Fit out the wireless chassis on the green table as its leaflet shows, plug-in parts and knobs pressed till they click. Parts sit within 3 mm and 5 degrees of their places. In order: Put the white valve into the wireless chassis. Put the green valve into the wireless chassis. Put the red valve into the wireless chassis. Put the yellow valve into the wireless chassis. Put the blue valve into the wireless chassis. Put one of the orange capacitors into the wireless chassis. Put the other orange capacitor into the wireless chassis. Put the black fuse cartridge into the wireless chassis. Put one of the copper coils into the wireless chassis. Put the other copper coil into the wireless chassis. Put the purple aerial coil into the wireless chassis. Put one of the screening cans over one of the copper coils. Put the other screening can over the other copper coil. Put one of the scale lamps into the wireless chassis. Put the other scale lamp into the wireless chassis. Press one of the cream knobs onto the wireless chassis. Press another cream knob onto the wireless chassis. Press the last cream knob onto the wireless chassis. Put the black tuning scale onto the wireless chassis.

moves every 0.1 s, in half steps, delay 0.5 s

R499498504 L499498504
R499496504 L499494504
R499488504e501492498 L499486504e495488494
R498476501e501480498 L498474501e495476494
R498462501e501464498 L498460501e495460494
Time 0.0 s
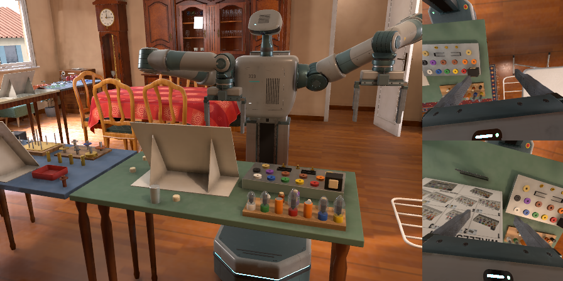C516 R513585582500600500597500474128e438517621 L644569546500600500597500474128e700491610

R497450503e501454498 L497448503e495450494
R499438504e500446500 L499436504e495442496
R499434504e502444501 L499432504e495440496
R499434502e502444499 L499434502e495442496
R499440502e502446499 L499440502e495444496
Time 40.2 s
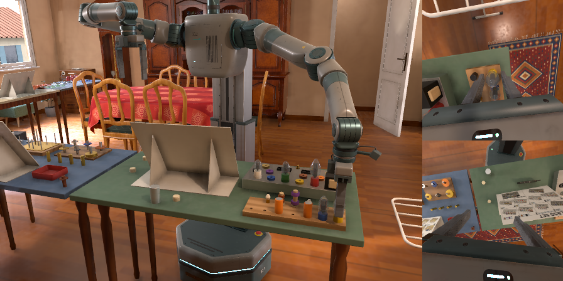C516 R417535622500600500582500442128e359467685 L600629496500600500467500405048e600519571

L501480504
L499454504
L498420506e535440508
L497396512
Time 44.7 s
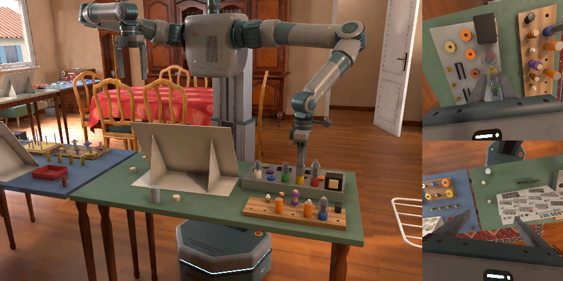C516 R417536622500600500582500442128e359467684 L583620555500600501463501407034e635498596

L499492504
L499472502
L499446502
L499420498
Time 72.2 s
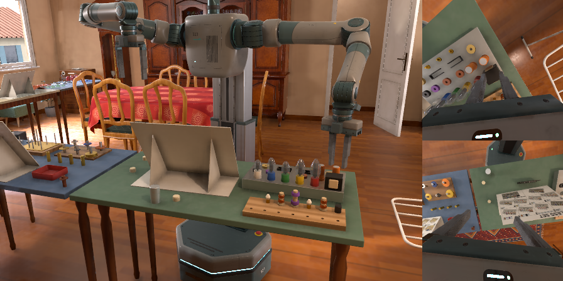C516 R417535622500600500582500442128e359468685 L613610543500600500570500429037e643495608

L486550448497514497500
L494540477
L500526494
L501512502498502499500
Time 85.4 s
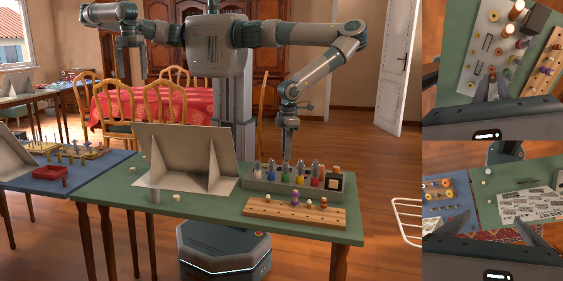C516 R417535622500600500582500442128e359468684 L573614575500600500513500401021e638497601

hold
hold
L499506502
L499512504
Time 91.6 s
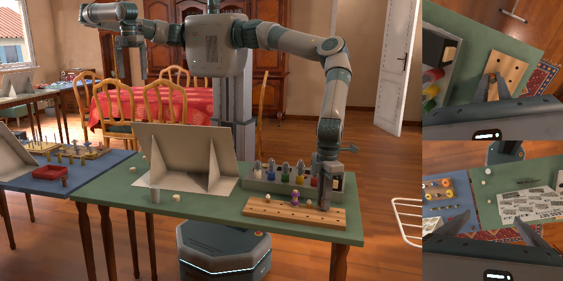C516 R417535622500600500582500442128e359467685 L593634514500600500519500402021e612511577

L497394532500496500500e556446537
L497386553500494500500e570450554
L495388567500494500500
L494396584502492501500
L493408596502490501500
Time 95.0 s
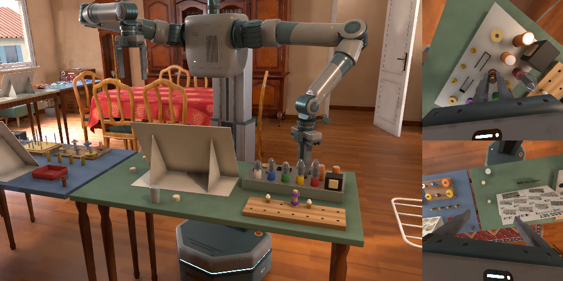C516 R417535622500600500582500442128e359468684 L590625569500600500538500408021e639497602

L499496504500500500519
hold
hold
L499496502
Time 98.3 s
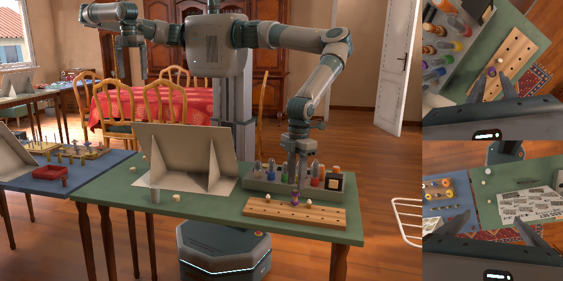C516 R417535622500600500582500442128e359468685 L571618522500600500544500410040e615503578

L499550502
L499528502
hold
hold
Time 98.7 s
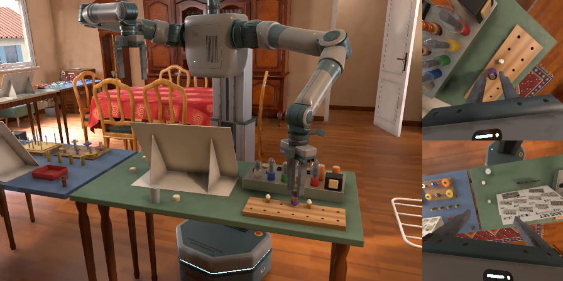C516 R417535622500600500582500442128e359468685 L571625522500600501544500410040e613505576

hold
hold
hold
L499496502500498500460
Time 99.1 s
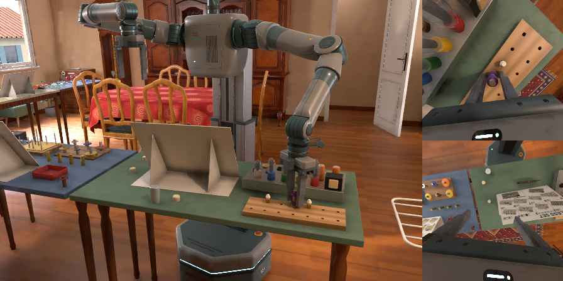C516 R417536622500600500582500442128e359468685 L571634522500600501544501410040e609510574

hold
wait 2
L499484504
L498462506
L496436520498496499500
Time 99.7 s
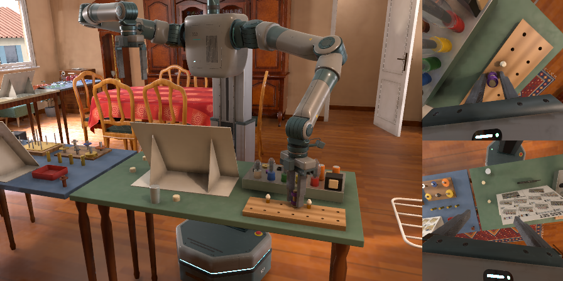C516 R417535622500600500582500442128e359468685 L571634522500600500544500410035e609510574

L493412540500488500500e545454525
L486402563500480500500
L482400582500472500500
L480408596502468501500
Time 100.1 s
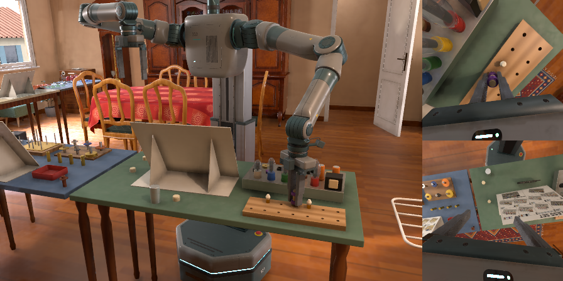C516 R417536622500600500582500442128e359468685 L571633522500600501544500410027e609510574

L478418604502464501500
L477426610502462501500
L475436616502460501500
L473446621502460501500
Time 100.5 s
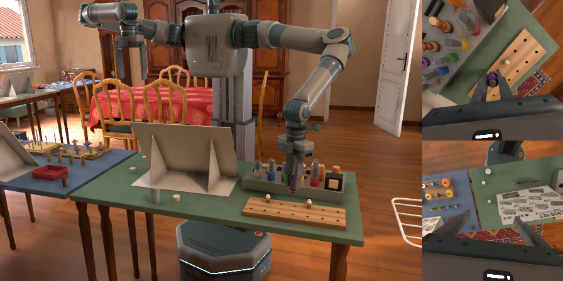C516 R417535622500600500582500442128e359468685 L570619529500600499551499414027e617503579

L474458626502458501500
L473478628502458501500
L473502623502458501500
L477534610502462501500
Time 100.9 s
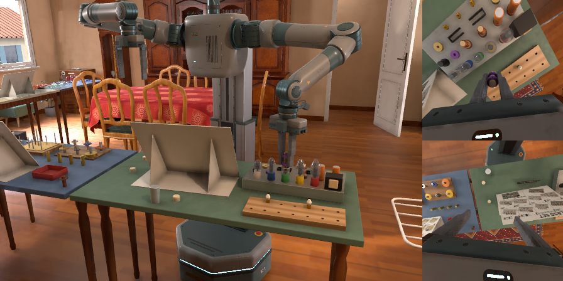C516 R417535622500600500582500442128e359468685 L566605546500600499568499427027e627498588

L480566590502468501500
L485586565502478501500
L491590539502488501500
L496576520
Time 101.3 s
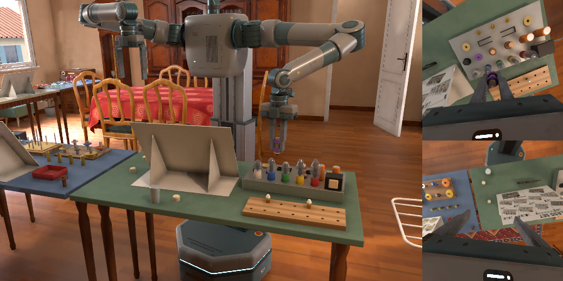C516 R417535622500600500582500442128e359468684 L562599566500600499584499445027e634497595

L499552510e474514474
L500526506
L499508502
hold
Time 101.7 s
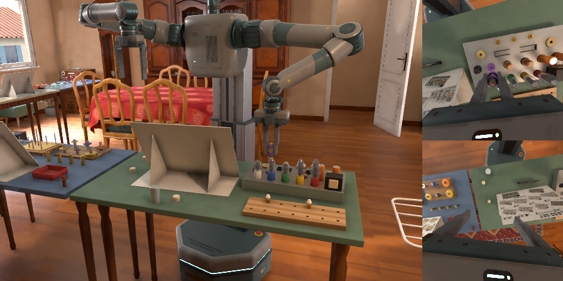C516 R417535622500600500582500442128e359468684 L559611580501600500592499461027e631499592

hold
L499498502
hold
L499500502
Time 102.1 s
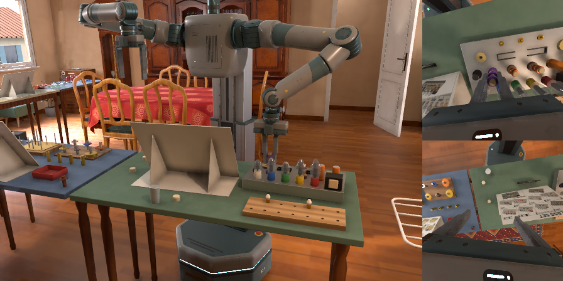C516 R417535622500600500582500442128e359468684 L558620582500600500593500462027e627502588

L499506502
L499514502
L499520502
L499522502
L501526502
L499526504
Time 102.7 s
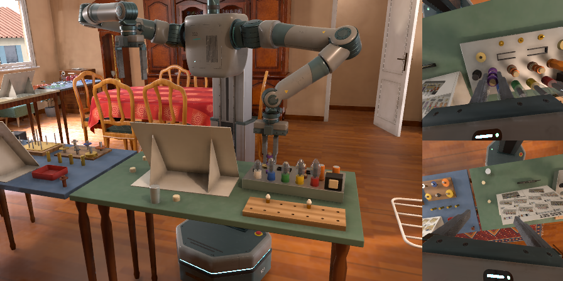C516 R417536622500600500582500442128e359468684 L558620581500600500593500462027e627502588

L499516504
L499508502
hold
hold
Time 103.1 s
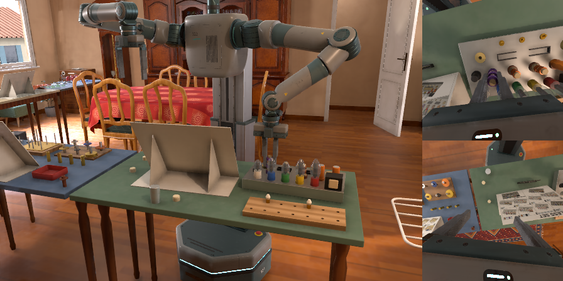C516 R417535622500600500582500442128e359468684 L558623581500600500592500462027e625503586

hold
hold
L499506502500500500529
R499496502
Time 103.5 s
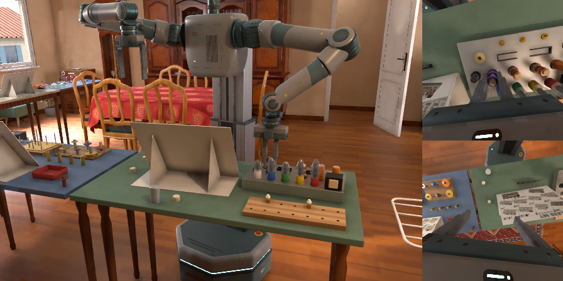C516 R417535622500600500582500442128e359468684 L559624581500600500592500462027e625504586

L499504502
L499496504
hold
R497496510 L499490504
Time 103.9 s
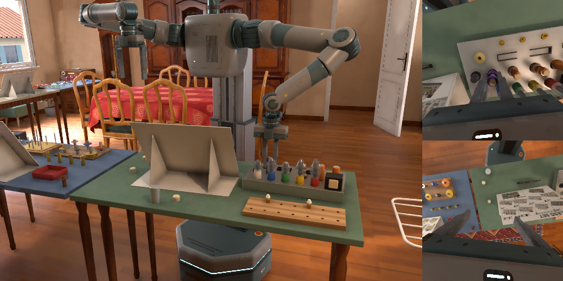C516 R417535622500600500582500442128e359468684 L559624581500600500592500462027e625504586

R478496519500502500500 L499470502
R456494531500504500500 L499444502
R427492550500508500500e466504575 L497416503
R406486566500510500500e461502599 L490402507
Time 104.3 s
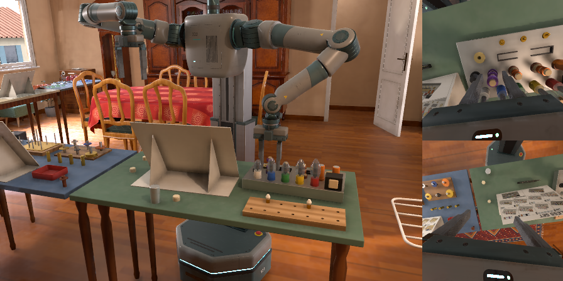C516 R417535621500600500582500442128e359468684 L558625581500600501592500462056e624504586

R394484578500510500500 L465418521
R390484578500510500500 L436444534
R388486576500512500500 L406472546
R387488573500512500500 L389486553e398530412
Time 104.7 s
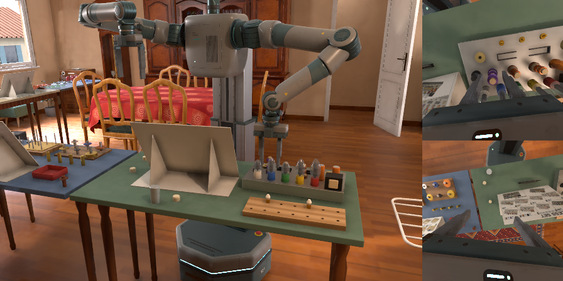C516 R414535624500600500581500442128e358468688 L558621581500600500593500462056e626503587

R388488576500512500500 L380494561e378534404
R388488578502512501500 L379496567e363538406
R389488580502512501500 L380498569e350544415
R389490580501510502500 L379500571e345548424
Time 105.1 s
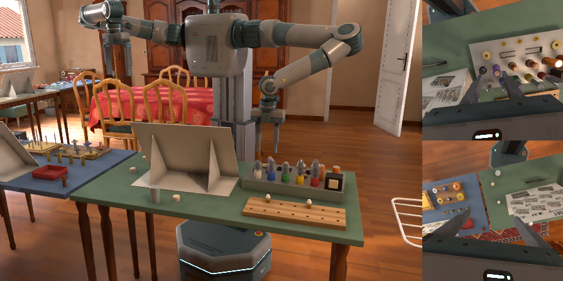C516 R397532635500600500578500437128e351469707 L554607584500600500593500462056e628500589

R390492578499510502500 L381500572e335548436
R390496577499512502500 L381502574
R390500577500512500500 L383504574
R395506574502512501500e509516571 L385506575
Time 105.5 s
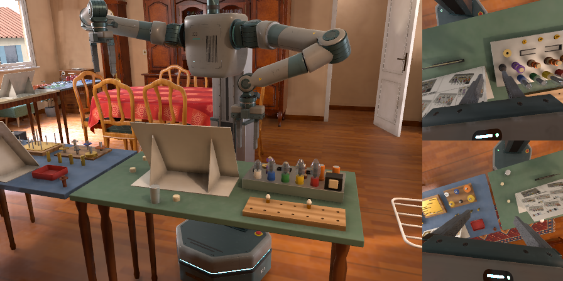C516 R378531647501600500573499432128e347473727 L534606593501600500593499462056e610505574

R418520560e507516554 L388506578
R447530541501506502500 L387506580
R475530520 L389508580e335546515
R491524508 L391508581e341542525
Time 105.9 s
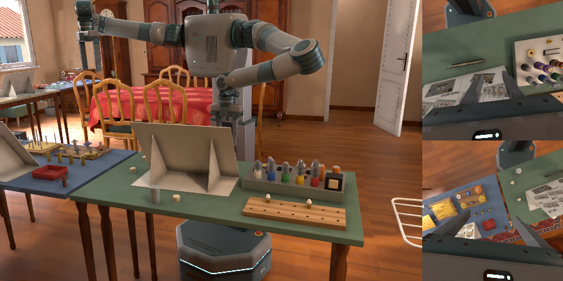C516 R359529660501600499569499427128e347476744 L513606605501600500592499462056e582514562

L393510581e348538535
R504504501 L394510584e354536545
L396510586e362536554
L397512589e368534562
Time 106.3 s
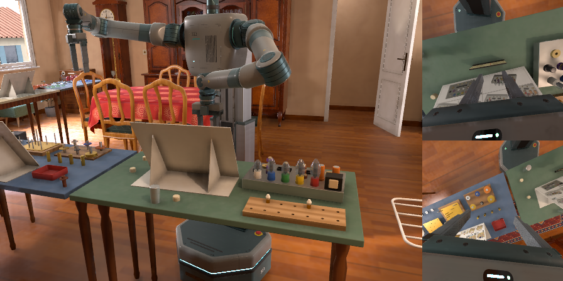C516 R343532671501600500565499424128e348480755 L493607618501600500593499462056e553523560

L397512589e376534568
L399514591e381530574
L400516592e387528580
L402518592e394526584
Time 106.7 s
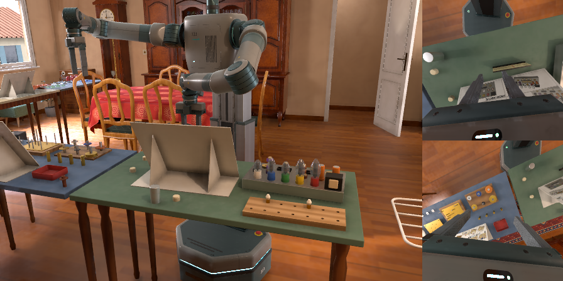C516 R342536672500600500564500423128e349481756 L474609632501600500592499462056e525530565

L404520593e403526591
L409524592e411524591
L425532578
L446538557
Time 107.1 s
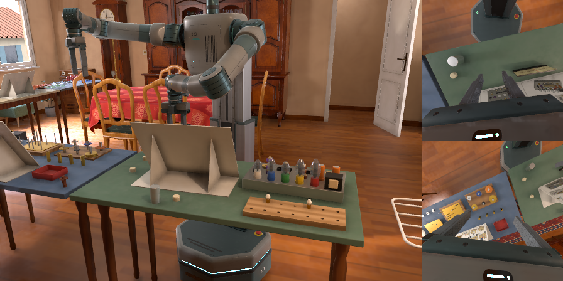C516 R342536672500600500564500423128e349481756 L456611647501600500592499462056e503536577

L472536531
L490528514
L499516502
hold
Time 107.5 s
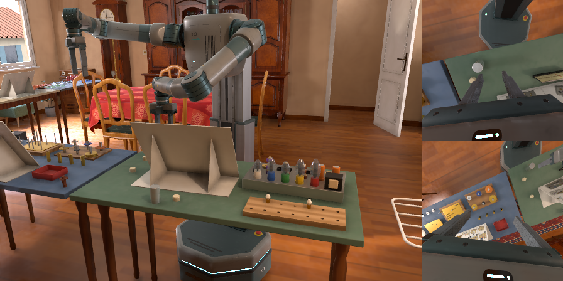C516 R342536672500600500564500423128e349481756 L440615662502600500593499462056e485540592

hold
hold
hold
hold
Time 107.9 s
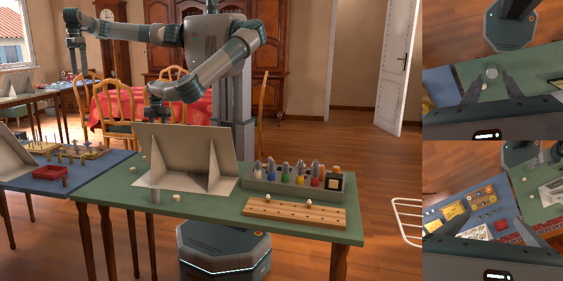C516 R342536672500600500564500423128e348481755 L432621670501600500592499462056e480544600

L504498501
hold
R506496500 L506498500
R508494500 L506498500
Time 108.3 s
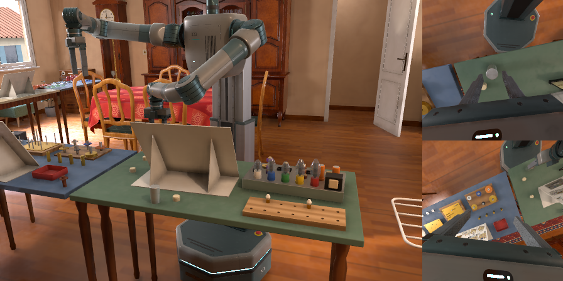C516 R342536672500600500564500423128e348481756 L432622670501600500592499462056e480545601

hold
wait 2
L499516502500500500506
L497536503
L497552503
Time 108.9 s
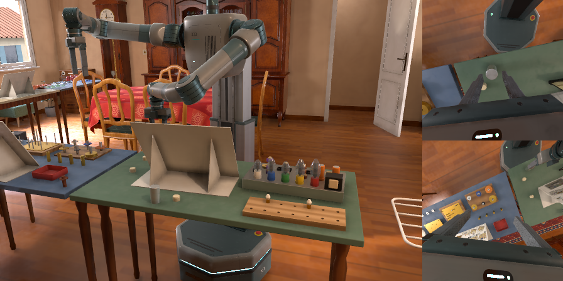C516 R342536672500600500564500423128e348481755 L433622670500600500592500462056e480545600

L499558502e506524516
L502546501
L502530501
L502514499
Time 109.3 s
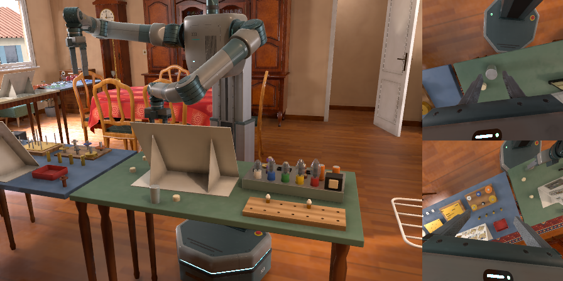C516 R343535672500600500564500423128e348481755 L433623670500600500592500462062e481545600

hold
hold
hold
L504498501499500502460
